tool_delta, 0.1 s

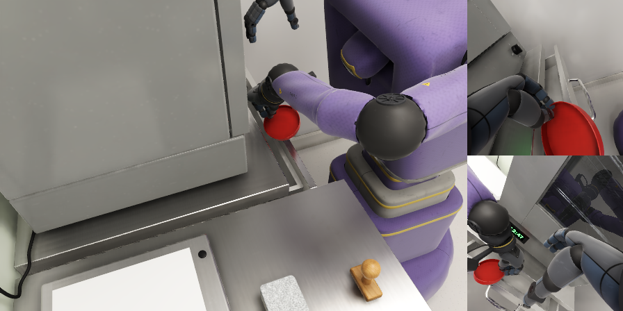R 51 459 793, 0 100 0, -95 0 -30, 83, tips 17 -11 104, 26 92 107, 7 92 107. L 34 667 756, 11 99 9, 63 0 -78, 0, tips 16 -32 105, 26 -44 106, 7 -44 106. Camera 1551, -6 73 68, 100 8 0

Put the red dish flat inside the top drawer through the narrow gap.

R500500500500500500500 L498500518493502511500t499482492i500512493m500507497
